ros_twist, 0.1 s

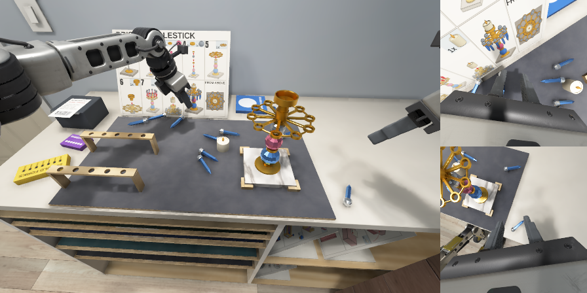R 408 -296 190, 36 22 -90, 52 -85 0, 42. L 657 153 99, 31 -24 -92, -70 -71 -5, 30. Base. Head 3 44. Camera 122 5 412, 72 4 -69, 6 -100 0

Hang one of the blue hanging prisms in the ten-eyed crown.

right_twist: {linear: {x: 0.000, y: 0.000, z: 0.000}, angular: {x: 0.00, y: 0.00, z: 0.00}}
right_gripper: {position: 0.042}
left_twist: {linear: {x: 0.056, y: 0.072, z: -0.125}, angular: {x: -0.12, y: 0.13, z: 0.80}}
left_gripper: {position: 0.030}
cmd_vel: {linear: {x: 0.000, y: 0.000}, angular: {z: 0.00}}
head: {pan: 0.00, tilt: 0.00}
